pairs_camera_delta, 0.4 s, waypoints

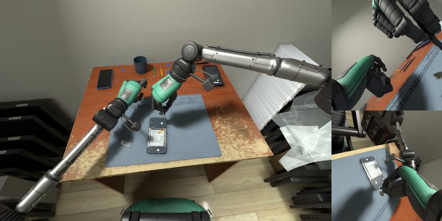R -2 -6 523, 1 52 85, -87 43 -25, 0, tips 13 38 125, 21 48 122, 4 54 122, -9 33 67, -19 34 62. L -97 -91 614, 26 -20 94, -38 88 29, 10, tips 17 -29 107, 18 -65 108, 6 -43 74, -10 -40 66, -21 -40 60. Base. Head 0 44. Camera 1259, 0 -60 -80

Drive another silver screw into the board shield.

R: position x=+0 y=+1 z=+1 rotation rx=+0.0 ry=+4.9 rz=+6.6 grip=+1 thumb thumb_x=-2 thumb_y=+8 thumb_z=-3 index index_x=+0 index_y=-1 index_z=+0 middle middle_x=+1 middle_y=-5 middle_z=-2 ring ring_x=+0 ring_y=+0 ring_z=+0 little little_x=+1 little_y=+0 little_z=+0 | L: position x=+0 y=+0 z=+0 grip=-1 thumb thumb_x=+0 thumb_y=+0 thumb_z=+0 index index_x=+0 index_y=+1 index_z=+0 middle middle_x=+0 middle_y=+0 middle_z=+0 ring ring_x=+0 ring_y=+0 ring_z=-1 little little_x=+0 little_y=+0 little_z=+0 | base forward=+0 left=+0 turn_left=+0.0 | head pan=+0.1 tilt=+0.0
